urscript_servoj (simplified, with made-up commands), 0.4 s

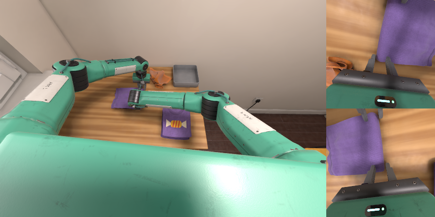R joints 57 -9 -98 66 -140 67 83, 543 207 39, 34 12 -93, 11 -99 -8, 31. L joints 69 22 -101 55 82 -70 -137, 691 219 39, -7 9 -99, -10 99 9, 31. Torso joints 791. Base. Head 6 60. Camera 123 9 765, 49 5 -87, 10 -99 0
right: servoj([0.9997, -0.1568, -1.7128, 1.1595, -2.4381, 1.1700, 1.4465])
right: rq_move(183)
left: servoj([1.2096, 0.3821, -1.7608, 0.9611, 1.4335, -1.2238, -2.3891])
left: rq_move(183)
set_torso([0.791])
set_base([0.000, 0.000, 0.0000])
set_head([0.1032, 1.0462])

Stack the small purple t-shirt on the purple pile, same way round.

right: servoj([0.9879, -0.1623, -1.7186, 1.1378, -2.4454, 1.1529, 1.4434])
left: servoj([1.2054, 0.3721, -1.7875, 0.9475, 1.4478, -1.1990, -2.3888])
set_base([0.000, 0.000, -0.0002])
